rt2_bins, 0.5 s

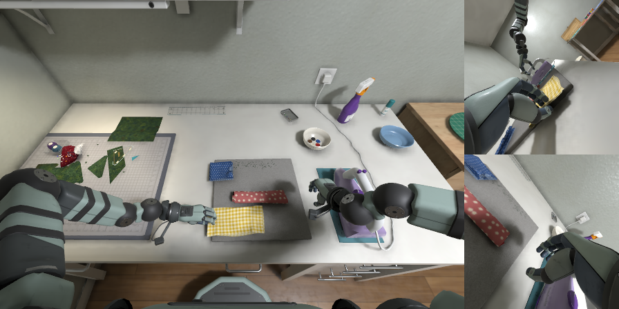R 411 -270 230, 8 0 -100, 100 0 8, 33, tips 12 16 104, 18 63 105, 3 62 105, -11 62 102. L 355 78 141, 2 -54 -84, -2 84 -54, 9, tips 13 -31 103, 17 -52 105, 4 -53 104, -10 -50 102. Base. Head 0 52. Camera 129 0 817, 61 0 -79, 0 -100 0

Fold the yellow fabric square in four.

0 128 128 128 128 128 128 148 128 128 128 128 128 128 128 128 128 128 128 128 128 127 130 133 128 128 255 127 128 130 128 132 129 128 132 129 128 133 128 128 128 128 128 128
